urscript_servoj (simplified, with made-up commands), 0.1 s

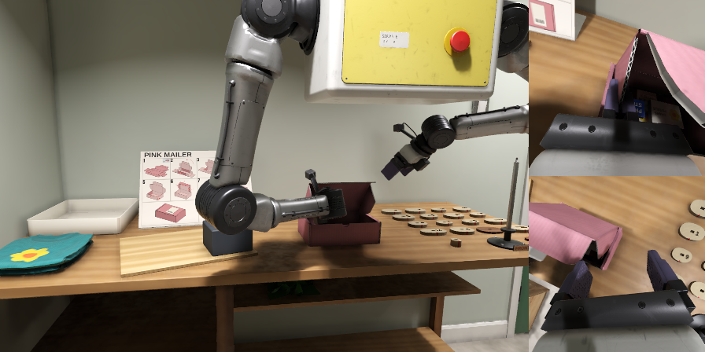R joints 27 69 -71 139 10 -51 53, 351 -220 227, 59 34 -73, 54 -84 4, 87. L joints -1 17 -60 102 -63 -65 87, 377 44 105, 95 5 -31, 7 -100 6, 2. Torso joints 493. Base. Camera -618 324 366, 98 -13 -15, -13 -99 1
right: servoj([0.4642, 1.1956, -1.2339, 2.4337, 0.1683, -0.8861, 0.9213])
right: rq_move(20)
left: servoj([-0.0087, 0.2930, -1.0504, 1.7880, -1.1002, -1.1283, 1.5266])
left: rq_move(249)
set_torso([0.493])
set_base([0.000, 0.000, 0.0000])

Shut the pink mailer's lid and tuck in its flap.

right: servoj([0.7137, 1.1606, -1.2998, 2.3981, 0.6762, -0.9395, 0.5657])
left: servoj([-0.0094, 0.2941, -1.0510, 1.7873, -1.1050, -1.1264, 1.5338])
left: rq_move(255)
set_base([0.000, 0.000, -0.0001])
